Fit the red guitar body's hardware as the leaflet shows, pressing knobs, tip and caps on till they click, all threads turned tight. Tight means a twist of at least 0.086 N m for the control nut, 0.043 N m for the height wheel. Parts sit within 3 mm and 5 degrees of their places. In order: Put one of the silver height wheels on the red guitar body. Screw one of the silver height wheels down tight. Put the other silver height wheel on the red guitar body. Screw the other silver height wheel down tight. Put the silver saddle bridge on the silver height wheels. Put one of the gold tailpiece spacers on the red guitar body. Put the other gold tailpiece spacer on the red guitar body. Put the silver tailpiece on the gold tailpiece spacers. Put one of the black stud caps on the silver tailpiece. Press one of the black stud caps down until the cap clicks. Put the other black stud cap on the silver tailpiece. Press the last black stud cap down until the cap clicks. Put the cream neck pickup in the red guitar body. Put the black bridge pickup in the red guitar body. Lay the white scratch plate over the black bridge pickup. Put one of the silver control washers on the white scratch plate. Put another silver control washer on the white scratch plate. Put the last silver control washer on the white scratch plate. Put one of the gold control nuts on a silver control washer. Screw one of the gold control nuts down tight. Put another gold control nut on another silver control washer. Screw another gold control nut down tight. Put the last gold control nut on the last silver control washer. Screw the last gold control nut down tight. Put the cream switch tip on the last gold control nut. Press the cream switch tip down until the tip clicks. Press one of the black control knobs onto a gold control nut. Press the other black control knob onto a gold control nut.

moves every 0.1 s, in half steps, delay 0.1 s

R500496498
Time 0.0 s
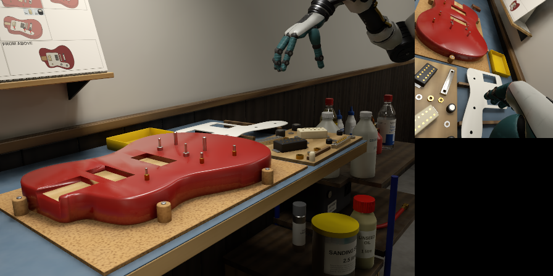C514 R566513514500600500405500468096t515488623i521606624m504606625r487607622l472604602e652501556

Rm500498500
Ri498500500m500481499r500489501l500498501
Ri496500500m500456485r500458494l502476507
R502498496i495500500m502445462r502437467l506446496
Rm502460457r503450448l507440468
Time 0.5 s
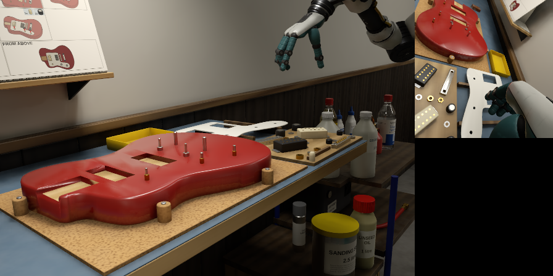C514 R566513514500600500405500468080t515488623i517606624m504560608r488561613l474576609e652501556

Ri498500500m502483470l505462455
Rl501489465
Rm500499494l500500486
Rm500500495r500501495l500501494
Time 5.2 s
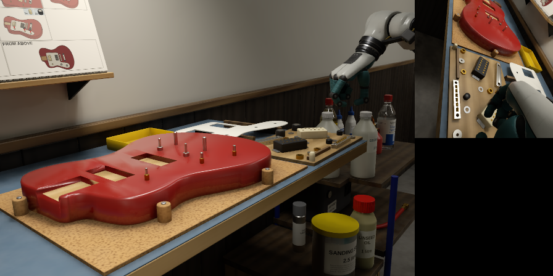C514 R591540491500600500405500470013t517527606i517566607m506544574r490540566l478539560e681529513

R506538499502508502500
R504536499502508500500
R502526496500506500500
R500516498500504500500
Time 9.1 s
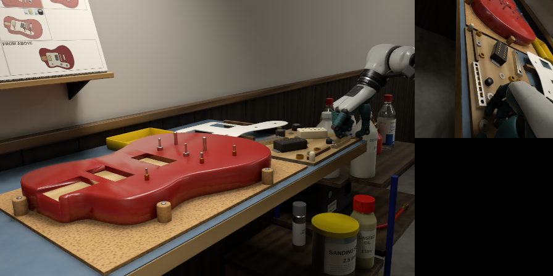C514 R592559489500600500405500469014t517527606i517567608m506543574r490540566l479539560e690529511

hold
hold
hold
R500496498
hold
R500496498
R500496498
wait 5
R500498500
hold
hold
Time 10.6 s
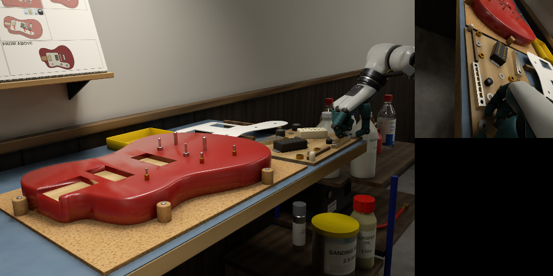C514 R592559489500600500405500469014t517527606i517568608m506543574r490540566l479539560e690529512

hold
Rt501505500i501495500
hold
Rt500504500i500495500
Ri501495500
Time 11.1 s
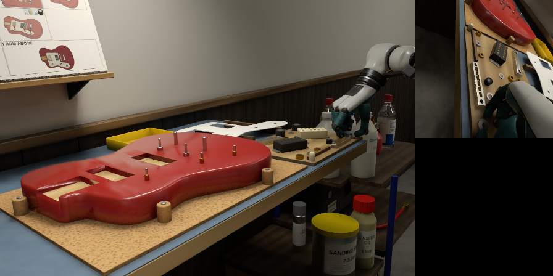C514 R592559489500600500405500469007t518531606i518563608m506543574r490540566l479539560e690529512

Rt500501500i501495500
Rt500502500i501494499
Rt500499500i500499499
Rt500501499i500498498m500500499r500500499l500500499
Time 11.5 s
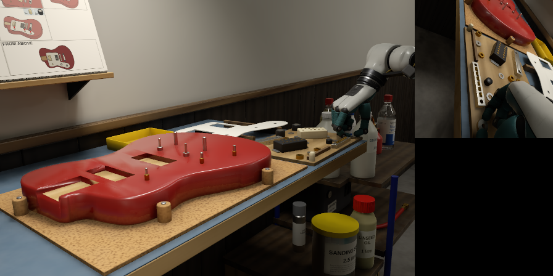C514 R592559489500600500405500469005t517531607i519559608m506543574r490540566l479539560e690529512

Rt500503498i500496498m500500497r500500497l500500497
Ri500497499
Rt501504498i501496499m500500497r500500497l501500497
Rt501504498i501495498m500500497r500500497l501501498
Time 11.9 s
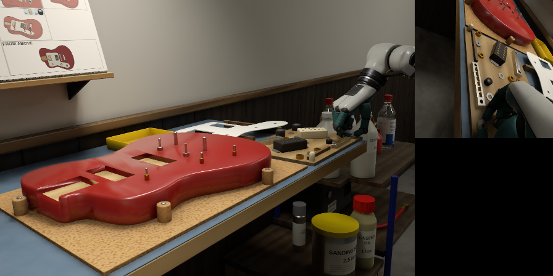C514 R592559489500600500405500469004t517532607i518559608m506543572r490540564l478539557e690529512

Rt501505497i501494497m500500497r500500497l501501498
Rt500506497m500500497r500500497l500500498
Rm500500497r500500497l500500498
R498498498
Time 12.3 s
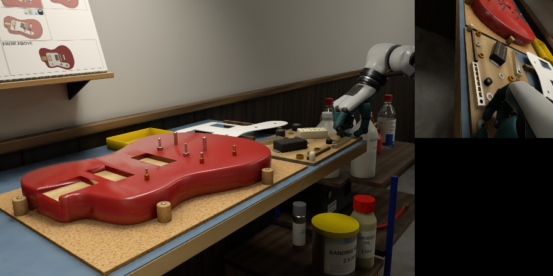C514 R592559489500600500405500469004t518532607i518559608m506543567r490540559l479540554e690529512

R498492498m500500497r500501498l500501498
R500482498
R500466498
R500452498m500501498r499501499l500501499
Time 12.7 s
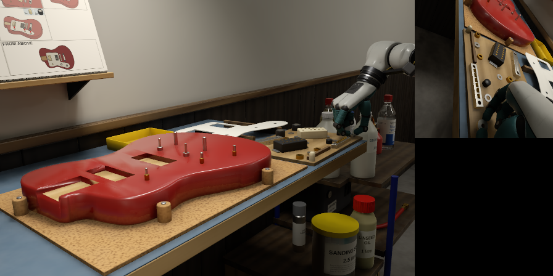C514 R592556489500600500405500469004t518532607i518559608m506543564r491541558l478541552e689529512

R500436496
R500428496
R498430498m500501499r500501499
R498442498
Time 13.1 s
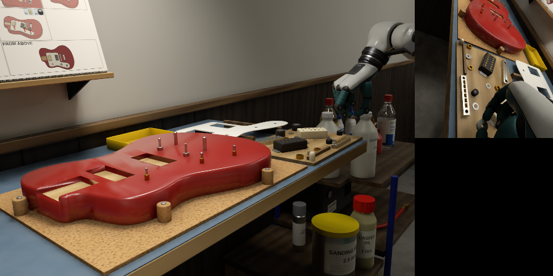C514 R592543489499600500405499469005t518532607i518559608m506545563r490542557l478542551e684529511

R500458498
R500474498
R500486498
hold
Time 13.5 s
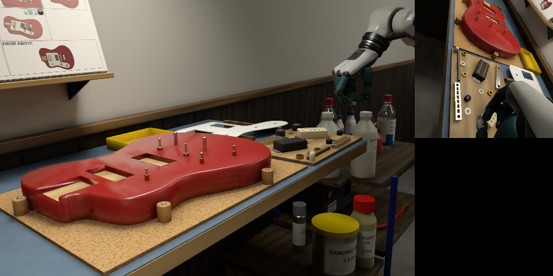C514 R592537489500600500405500469005t518532607i518559608m506545562r490542556l478542551e681529511

hold
hold
B502501500
B508505498
B516511496
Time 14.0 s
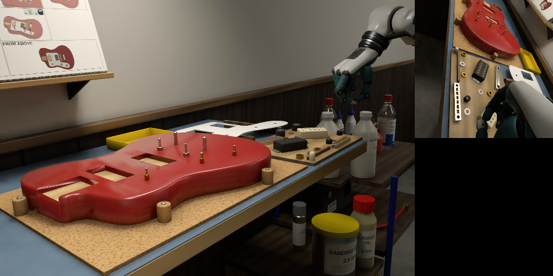C514 R591536489500600500405500469005t518532607i518559608m506545562r490542556l478542551e679529510

B524516494
B532521493
B538524492
B542527490
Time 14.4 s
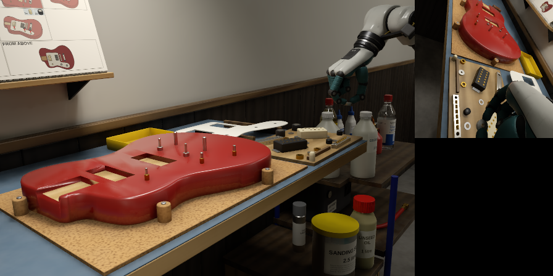C514 R583536480500600500404500470005t518532607i518559608m506545562r490542556l478542551e670529497

B546530489
B548532489
B549532489
B548531489
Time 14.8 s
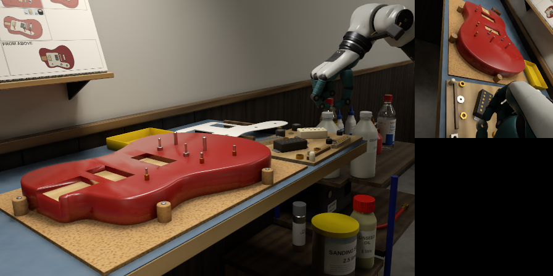C514 R569537465500600500404500474005t518532607i518559608m506545562r490542556l478542551e656529480

B546530490
B542527490
B537524491
B530519493
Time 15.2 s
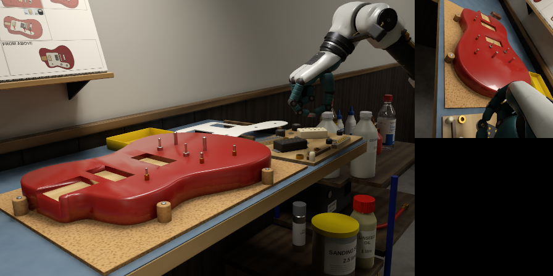C514 R553537451500600500403500477005t518532607i518559608m506545562r490542556l478542551e643529465

B522514495
R506496501500500500500t500506495i501494498r500501499 B515510497
R506496501
hold
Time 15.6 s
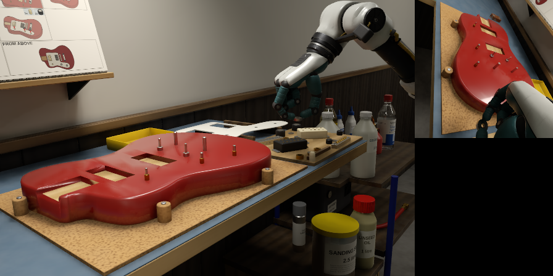C514 R547537445500600500402500478005t518532607i518560608m506545562r490542556l478542551e638529459

hold
hold
Rt500504498
hold
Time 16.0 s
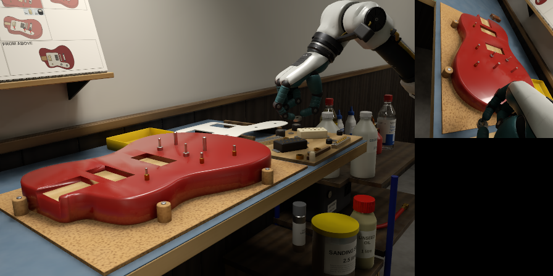C514 R548537446500600500402500478004t518534605i518561610m506545562r490543556l478542551e638529458

R499498496
Ri502492495
hold
hold
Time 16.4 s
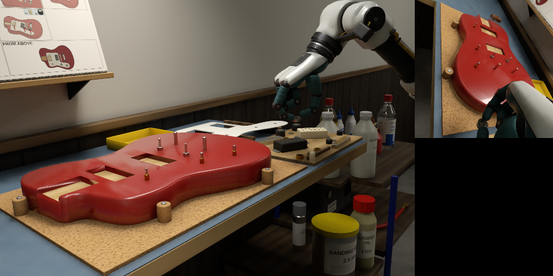C514 R547537445500600500402500478004t518534605i518561610m506545562r490543556l478542551e638529458

hold
R499490496
R495484495
R482480496
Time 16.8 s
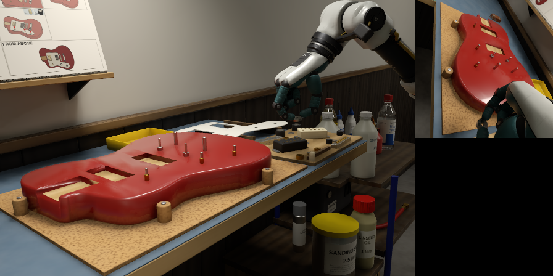C514 R547536445500600500402500478004t518534605i519561609m506545562r490543556l478542551e636529458

R470480496500498500500
R454480494
R438482492500498500500
R423486491500496500500
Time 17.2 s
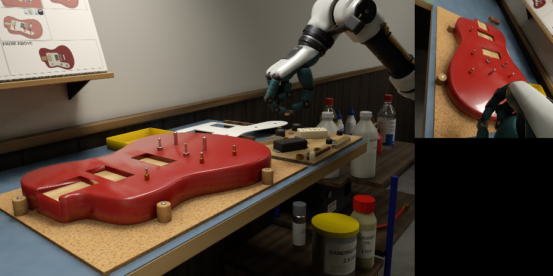C514 R540532445500600500403500477004t518534605i519560609m506545562r490543556l478542551e626528458

R409488489t500503498i501492495
R399490490500496502500
R395492489500496502500
R391496489500496502500
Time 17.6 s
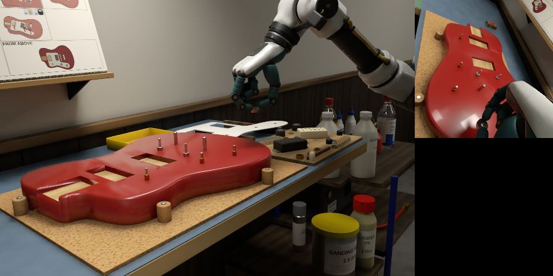C514 R521531443500600500403500474005t518533606i518560609m506545562r490543556l478542551e609522455

R391498489500496502500
R397500487502496502500
R403502488
R411504489500498502500
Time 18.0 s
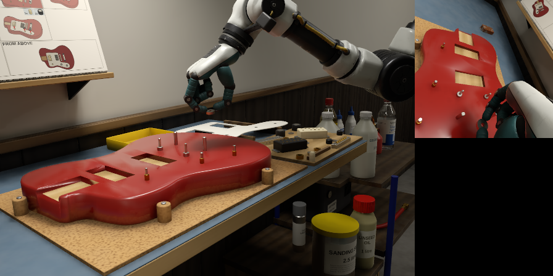C514 R498531442501600500404501471005t518533606i518560609m506545562r490543556l478542551e592512451

R422506493500496502500
R436510494
R448514494
R463518493
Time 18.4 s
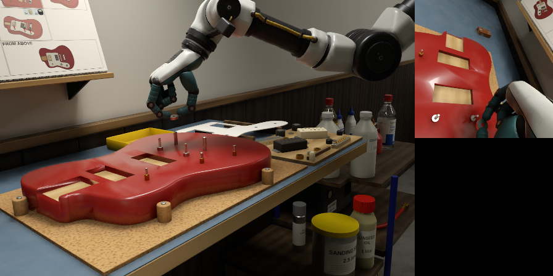C514 R482533441501600500405501469005t518533606i518560608m506545562r490543556l478542551e581501448

R474518495500498502500
R486518496
R494514497
R500508498
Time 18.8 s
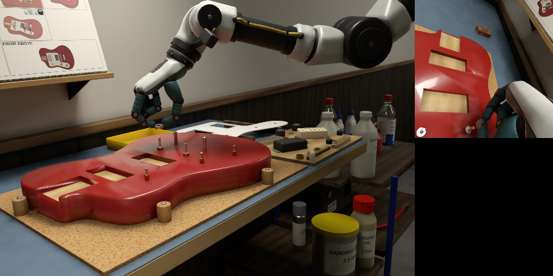C514 R477538440501600500405501468005t518533606i518560608m506545562r490543556l478542551e578498447

hold
hold
hold
hold
hold
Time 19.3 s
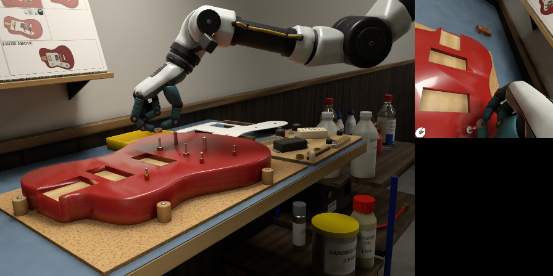C514 R477539440500600500405500469005t518533606i518560608m506545562r490543556l478542551e578498447

R504494499
hold
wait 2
R504498499498500502500
R504500499492500503500
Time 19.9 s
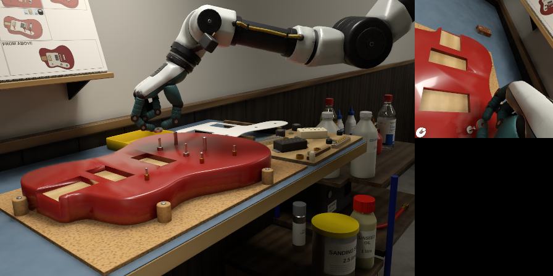C514 R477539440500600499405500468005t518533606i518560608m506545562r490543556l478542551e579498447

R506502499487500504500
R506502499485500504500
R506506499490500503500
R502506498
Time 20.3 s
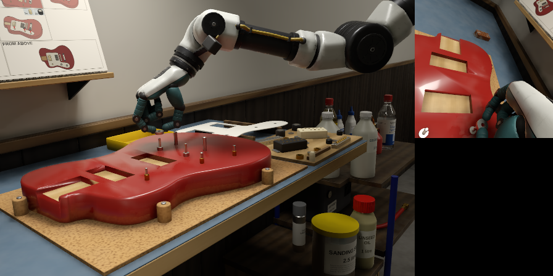C514 R477540440497600491405495469005t518533606i518560608m506545562r490543556l478542551e581501450

R502508498498500500500
R502508498
R502508498
R504508499
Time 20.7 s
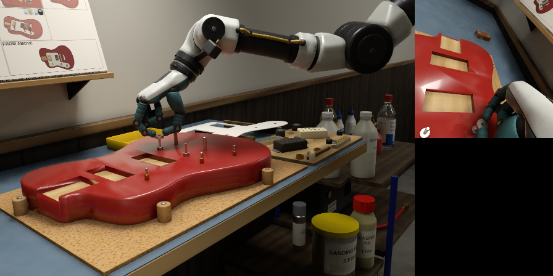C514 R477542440498599490405494469005t518533606i518560608m506545562r490543556l478542551e580501450

R504508499
R504508499
R504510499
R502510498
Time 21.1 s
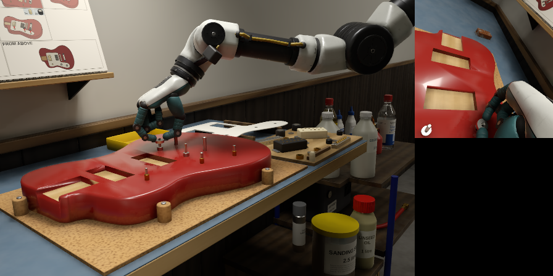C514 R477545439497599490405494469005t518533606i518560608m506545562r490543556l478542551e581501450

R502506498
R504500499t499504498
R504496499
hold
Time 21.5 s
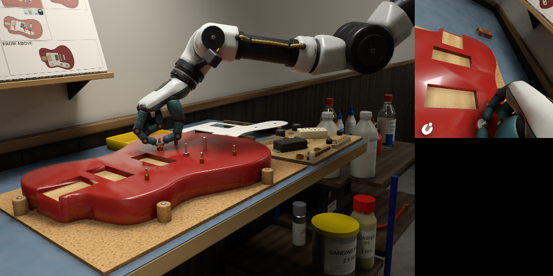C514 R477546439497599490405494469005t518533606i518560608m506545562r490543556l478542551e581501450

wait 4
Rt500502499i501495498
Rt500501500i500499500
Rt500498500i500502500
Rt500495500i500504500
Rt500495501i500505500
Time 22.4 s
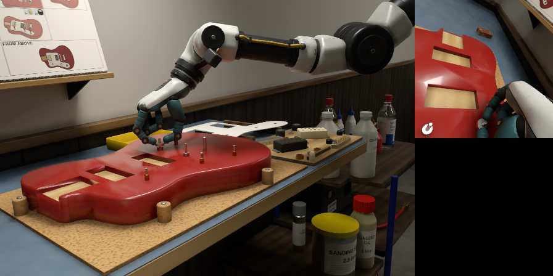C514 R478546440498599490405495469008t517531606i518562608m506545562r490543556l478542551e581501450

Rt500497500i499505500m500500501r500500501
Rm500499505r500499502l500500503
Rm500499506r500498506l501498505
R502496498504500500500i500500499m500500506r500499504l500499503
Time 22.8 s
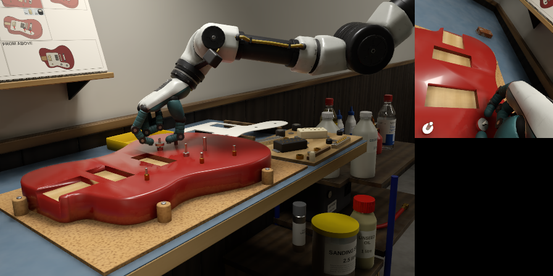C514 R477546440498599490405495469012t517528606i517567608m506544567r490542559l478541554e581501450

R502498496508500499500m500500506r500497504l501498504
R502500496512500497500m500499505r500498504
R500500496514500498500m500499504l501499503
R500500496512500497500l500500502
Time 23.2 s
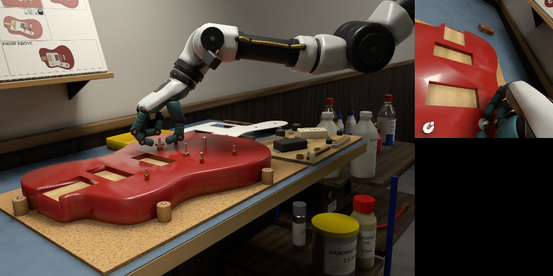C514 R477547440499600497405498469012t517528606i518566607m506543573r490539564l479539558e580500447

Rr500501501
Rr500501501l500500501
Rr500501501
hold
Rt500504500i500496500r500500501
Rt500505500
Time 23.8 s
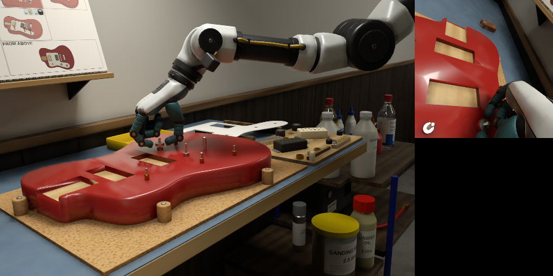C514 R477547439500600500405500468012t517528606i518566607m506543574r490540566l479539560e579499446

Ri500495500
Rt500501500i501495500
Rt500497500i501495500
Rt500498500i500499500
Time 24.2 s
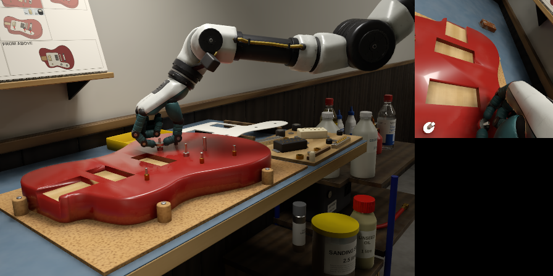C514 R477547439500600500405500468006t517532606i518561608m506543574r490540566l479539560e579499446

Rt500501499i500499499m500500499r500500499l500500499
Rt500504498i500497497m500500497r500500497l500500497
Rl501500497
R504496499t501504499i501495499m500500497r500500497
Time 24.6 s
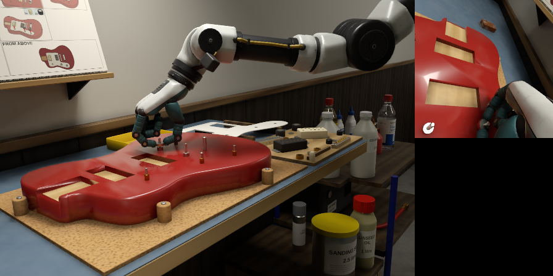C514 R477547439500600500405500468005t517532606i518560607m506543571r490540564l479539557e579499446

Rm500500497r500500497l501501498
Rm500500497r500500497l501500498
Ri501495498m500500497r500500497l500500498
Rt500503498m500500497r500500497l500500498
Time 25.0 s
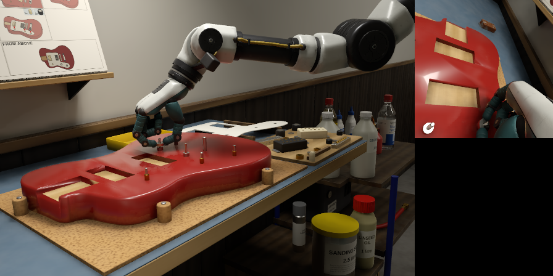C514 R477547439500600500405500469004t518533606i518560608m506543568r491540560l479539555e579499446

hold
Rm500500497r500501498l500501498
hold
hold
Rm500501499r499501499l500501499
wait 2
Rt500502499m500501499r500501499
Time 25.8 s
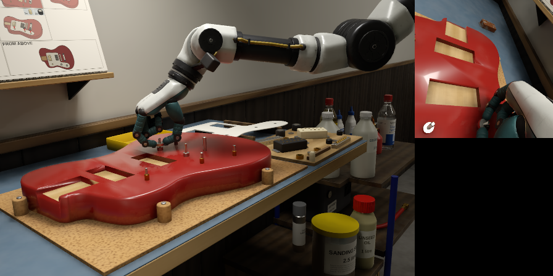C514 R477547439500600500405500469004t518533606i519560608m506545563r490542557l478541551e579499446

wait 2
Rt500503499i500498499m500499501r500499501l500500501
Rt500499500i500504500m500499503r500499502l500500502
Rt500498500i501505500r500499503l500499502
Rt496498500i504503500m500500503l501499502
Rt492500500i508499500r500500502
Rt490502500i510496500m500500502r500500502l501500502
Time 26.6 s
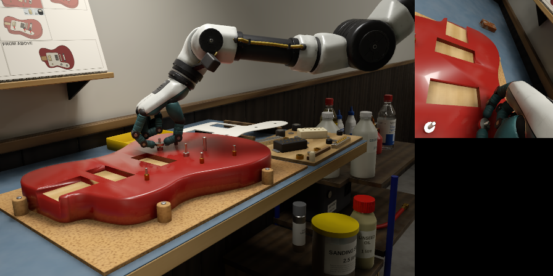C514 R477547439500600500405500468008t515531606i521564608m506544566r490541559l479540554e580500446

Rt492503500i506496500m500500502
Rt497504499i501495499l500500501
Rt503506499i497493499r500500501
Rt506508498i496492498m500500501l500500501
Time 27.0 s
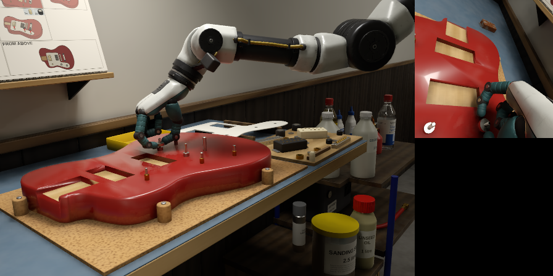C514 R477547439500600500405500468002t507535606i528559608m506544568r490541561l479540555e579500446

Rt506505499r500500501
Ri497496498
Rt505504498i496497497
Rt506504498i496497497
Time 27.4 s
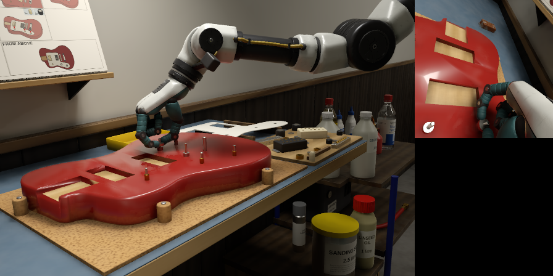C514 R477547440500600500405500469000t510536606i527556608m506544569r490541562l479540556e579499446

Rt507504497i496497497m500500501
Rt507504498i496496498r500500501
Rt507504498i496496498
Rt506505497i496495497
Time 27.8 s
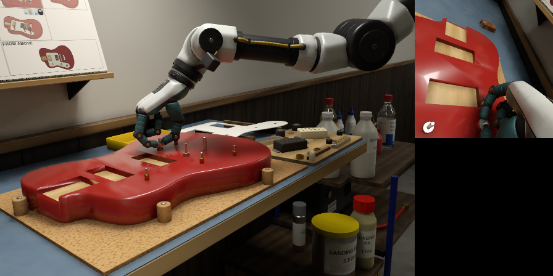C514 R477547440500600500405500468002t513535606i523559608m506544570r490541563l479540556e579499446

Rt506505497i498494497
Rt503499500i499500500
Rt502498500i499503500
Rt501497499i499504499
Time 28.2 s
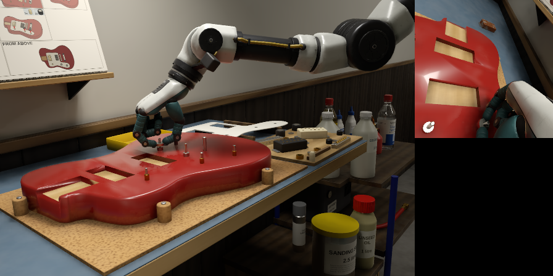C514 R477547440500600500405500468004t519533606i518561609m506544570r490541563l479540556e579499446

Rt498498499i502503499
Rt493499500i507501500
Rt489501500i510498500
Rt489503500i509496500
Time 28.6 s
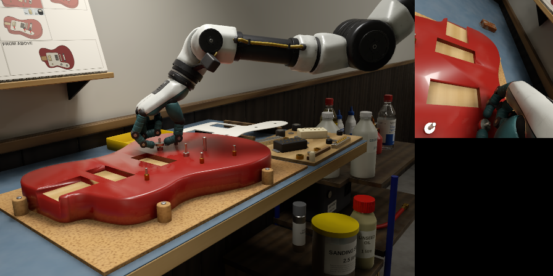C514 R477547439500600500405500468008t514531606i523564608m506544570r490541563l479540556e579500446

Rt494504500i504495500
Rt501506500i499493499
Rt505507499i496492498
Rt506506499i496494498
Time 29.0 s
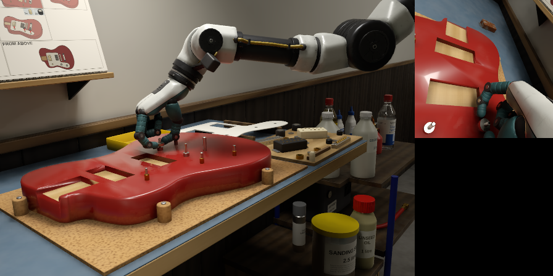C514 R477547439500600500405500468000t508536606i528557608m506544570r490541563l479540556e579500446

hold
Rt505504498i496496498
Rt506503498
Rt507503497i496496497
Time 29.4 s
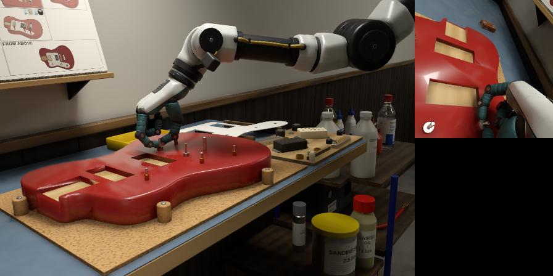C514 R477547440500600500405500469000t510536606i525557608m506544570r490541563l479540556e579499446

Rt507504497i496496497
Rt507505497i496496497
Rt506505497i496495497
Rt506505497
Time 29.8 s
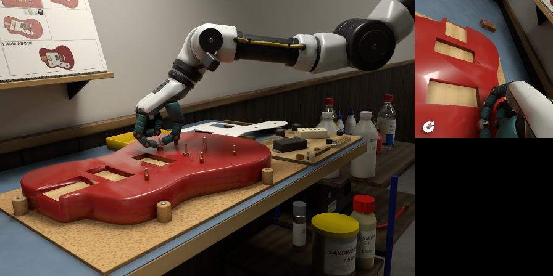C514 R477547440500600500405500468003t515534606i520560609m506544570r490541563l479540556e579499446

Rt503499500i498500500
Rt502498500i500502500
Rt502497499i500504499
Rt500498499i501503499
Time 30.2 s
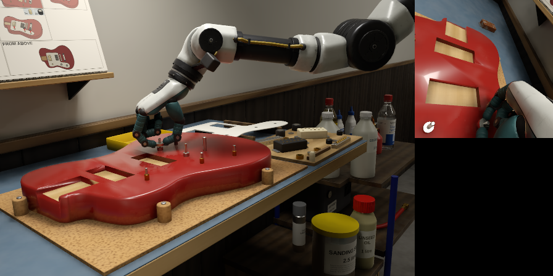C514 R477547439500600500405500468006t518532606i518562609m506544570r490541563l479540556e579499446

Rt495499500i505502500
Rt490501500i509499500
Rt488502500i510496500
Rt492503500i506495500
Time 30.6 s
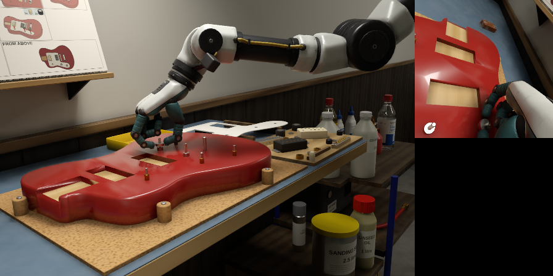C514 R477547439500600500405500468008t512531606i525564608m506544570r490541563l479540556e580500446

Rt498505500i501494499
Rt504507499i497493498
Rt505508498i495492497
Rt505505499i496495499
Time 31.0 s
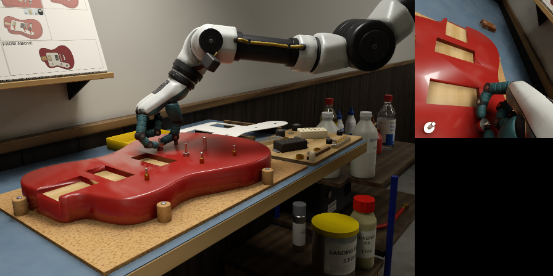C514 R477547440500600500405500468000t508536606i527556607m506544570r490541563l479540556e579500446

Rt505504498
R502498498t506503498i497496498
Rt506503498i496497497
Rt507504498i496497497
